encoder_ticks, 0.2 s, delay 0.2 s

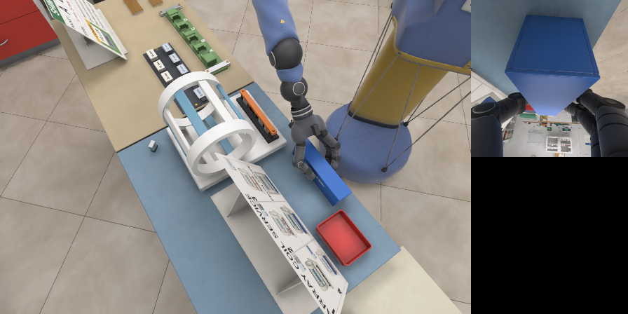R joints -49 104 31 122 -22 6 -8, 710 -349 46, 47 57 -67, -77 64 0, 53, tips 0 -40 176, 15 35 178, -15 35 178. Torso joints 612. Base. Camera 1131 -470 844, -41 -16 -90, -34 94 -1
1492,3234,2396,3433,1803,2112,1952,53,0,-40,176,15,35,178,-15,35,178,612,0,0,2048

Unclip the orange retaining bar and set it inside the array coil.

1492,3234,2396,3433,1803,2112,1952,66,0,-45,176,15,44,178,-15,44,178,612,0,0,2048
